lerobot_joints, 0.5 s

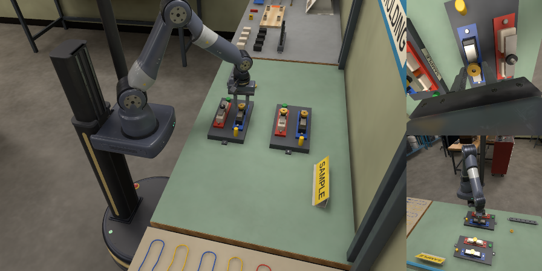R joints -29 40 90 0 50 -66, 456 220 938, 0 1 -100, -100 -8 0, 37. Torso joints 546. Base. Camera 657 -912 1816, -24 70 -67, 96 27 -6
{"j1.pos": -29.0, "j2.pos": 39.9, "j3.pos": 89.7, "j4.pos": 0.2, "j5.pos": 50.0, "j6.pos": -66.0, "grip.pos": 34, "t1.pos": 545.7, "forward.pos": 0.0, "left.pos": 0.0, "turn_left.pos": 0.0}

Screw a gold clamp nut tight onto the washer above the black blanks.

{"j1.pos": -29.1, "j2.pos": 39.8, "j3.pos": 89.8, "j4.pos": 0.1, "j5.pos": 50.0, "j6.pos": -128.2, "grip.pos": 34, "t1.pos": 545.7, "forward.pos": 0.0, "left.pos": -0.1, "turn_left.pos": 0.0}
